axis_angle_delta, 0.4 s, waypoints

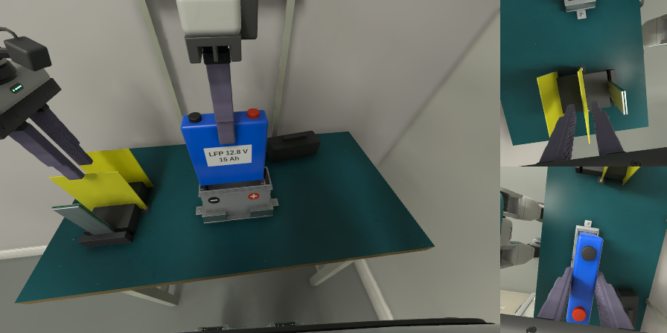R 395 23 263, 0 0 -100, 100 8 0, 35. L 399 315 178, 0 0 -100, -100 -7 0, 26. Base. Camera 149 -4 445, 66 -3 -75, -5 -100 0

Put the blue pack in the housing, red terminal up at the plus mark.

right position: 0.1 -0.1 -6.1; rotation: -0.01 -1.00 0.07 0.4; gripper: 2.4
left position: 0.0 0.0 0.0; rotation: -0.91 0.10 -0.40 0.1
base: 0.0 0.0 0.0
